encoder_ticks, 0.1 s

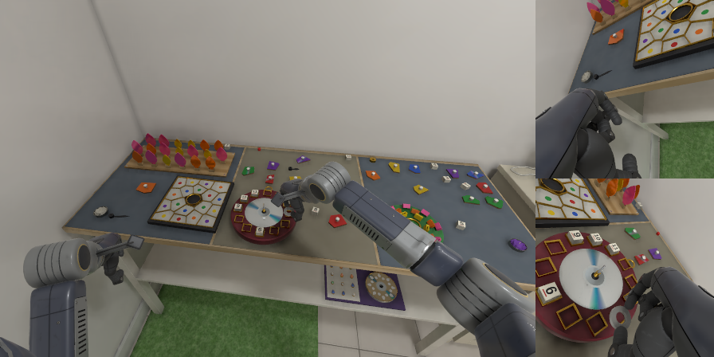R joints 14 61 -70 70 44 -61 20, 603 16 857, 1 1 -100, 86 52 1, 14, tips 17 26 107, 18 65 108, 7 45 62, -10 43 56, -22 42 51. L joints 101 15 -69 116 13 -84 6, 385 415 838, 0 0 -100, -87 -50 0, 25, tips 16 -19 106, 16 -75 107, 6 -44 74, -10 -40 66, -21 -39 60. Torso joints 541. Base. Camera 116 13 1415, 74 11 -67, 14 -99 0
2211,2748,1248,2849,2552,1356,2280,14,17,26,107,18,65,108,7,45,62,-10,43,56,-22,42,51,3193,2223,1262,3372,2195,1090,2114,25,16,-19,106,16,-75,107,6,-44,74,-10,-40,66,-21,-39,60,541,0,0,2048

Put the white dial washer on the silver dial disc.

2102,2777,1262,2746,2532,1381,2327,0,18,29,105,19,60,106,7,45,63,-11,44,55,-22,42,51,3195,2222,1261,3372,2194,1091,2112,25,16,-18,107,16,-75,107,6,-44,75,-10,-40,67,-21,-39,60,542,0,0,2048
